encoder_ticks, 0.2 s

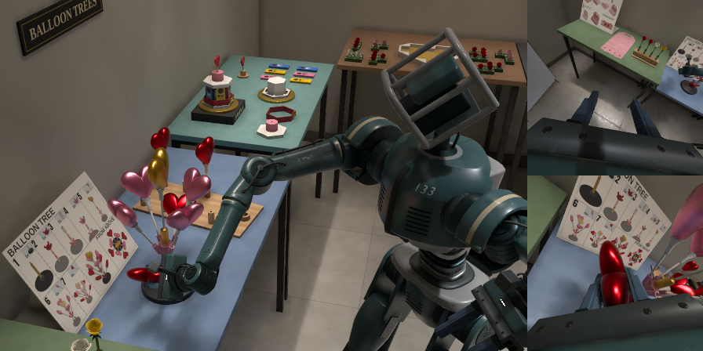R joints 87 13 -129 53 -128 87 68, 646 -333 178, 32 -84 -43, -39 -53 75, 37. L joints 58 112 -36 113 -56 57 -16, 401 426 483, 72 -32 -62, -40 -91 0, 57. Torso joints 431. Base. Camera 1019 889 1217, -43 -74 -51, -87 50 1
3042,2200,586,2652,593,3035,2816,37,2708,3326,1643,3332,1416,2698,1861,57,431,0,0,2048

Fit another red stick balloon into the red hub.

3041,2206,583,2661,590,3033,2823,36,2708,3326,1644,3333,1416,2698,1861,57,431,0,0,2048
